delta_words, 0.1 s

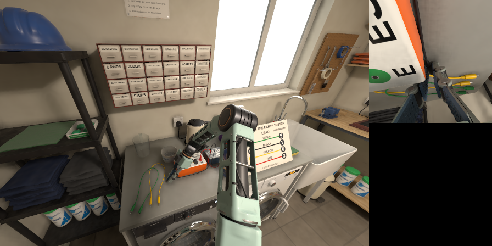R -86 680 516, -53 82 -23, 41 1 -91, 11. Base. Camera 1605, 0 50 87, 100 0 0

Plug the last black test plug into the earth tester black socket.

R right 5 up 38 away 3 tipaway 5 ccw 2 tipright 4 close 11 B500500500
